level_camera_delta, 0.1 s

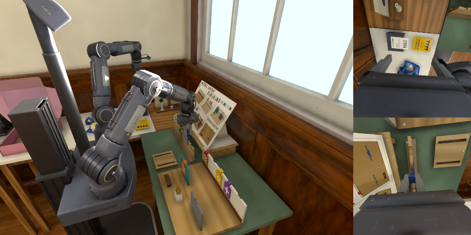R 45 595 873, 0 100 1, -95 0 -30, 16. L -286 396 1292, 0 100 0, 31 0 -95, 110. Base. Camera 719, -2 49 87, 100 3 0

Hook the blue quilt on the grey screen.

R500461482500500500496 L500500500 B500500500
